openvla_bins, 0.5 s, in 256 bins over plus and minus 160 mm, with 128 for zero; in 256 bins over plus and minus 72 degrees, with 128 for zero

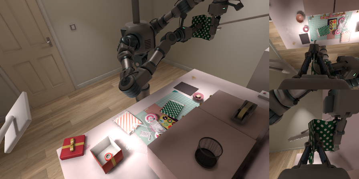R 362 -361 766, 85 -46 26, 49 50 -72, 2. L 424 -315 730, 9 80 60, -87 35 -34, 2. Base. Camera 817, -9 -80 -60

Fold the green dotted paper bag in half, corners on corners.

108 140 114 128 128 128 79 128 128 128 124 94 102 0 128 128 128
